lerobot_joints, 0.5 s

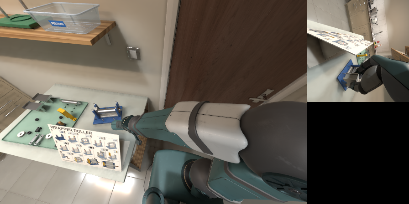R joints -70 2 139 -8 -47, 228 417 246, 52 14 -84, -27 96 -1, 17, tips 15 29 125, 21 61 126, 4 62 126. Torso joints 660. Base. Camera 13 189 803, 59 13 -80, 21 -98 0
{"j1.pos": -69.9, "j2.pos": 1.7, "j3.pos": 139.0, "j4.pos": -8.1, "j5.pos": -47.1, "grip.pos": 18, "thumb_x.pos": 15.2, "thumb_y.pos": 29.3, "thumb_z.pos": 124.6, "index_x.pos": 21.2, "index_y.pos": 60.6, "index_z.pos": 126.0, "middle_x.pos": 4.3, "middle_y.pos": 62.4, "middle_z.pos": 125.5, "t1.pos": 660.1, "forward.pos": 0.0, "left.pos": 0.0, "turn_left.pos": 0.0}

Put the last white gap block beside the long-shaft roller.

{"j1.pos": -69.6, "j2.pos": 1.7, "j3.pos": 139.0, "j4.pos": -8.1, "j5.pos": -47.3, "grip.pos": 2, "thumb_x.pos": 15.9, "thumb_y.pos": 38.4, "thumb_z.pos": 122.5, "index_x.pos": 20.7, "index_y.pos": 53.6, "index_z.pos": 124.0, "middle_x.pos": 4.4, "middle_y.pos": 59.9, "middle_z.pos": 124.7, "t1.pos": 660.1, "forward.pos": 39.5, "left.pos": 0.8, "turn_left.pos": 1.7}
